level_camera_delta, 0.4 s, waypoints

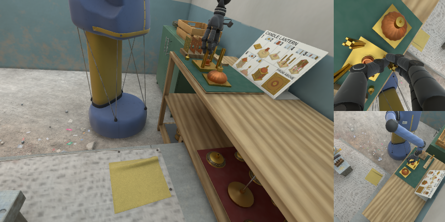R 280 251 964, -5 96 -27, -70 -23 -68, 0, tips 0 -11 175, 15 0 174, -15 18 178. Camera 1191, 10 59 80, 99 -16 0

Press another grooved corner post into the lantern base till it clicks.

R500496500500500500500t500501500i500500501m500499500
